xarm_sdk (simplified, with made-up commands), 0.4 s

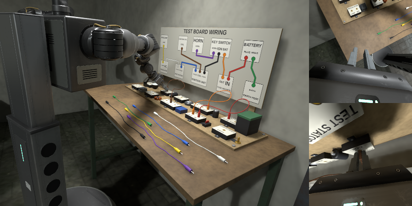R 728 -124 57, 59 -44 -67, 60 80 2, 10. L 466 349 275, 27 -46 -85, -87 -50 0, 20. Base. Camera -444 -828 415, 78 53 -33, 58 -81 6
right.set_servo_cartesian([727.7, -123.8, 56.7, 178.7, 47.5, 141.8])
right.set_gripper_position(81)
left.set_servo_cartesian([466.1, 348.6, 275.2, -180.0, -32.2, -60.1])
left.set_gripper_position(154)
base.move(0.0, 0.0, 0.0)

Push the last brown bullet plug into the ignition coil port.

right.set_servo_cartesian([727.3, -124.1, 51.2, 178.8, 46.5, 142.1])
right.set_gripper_position(0)
left.set_servo_cartesian([467.9, 348.0, 273.1, -180.2, -32.1, -59.9])
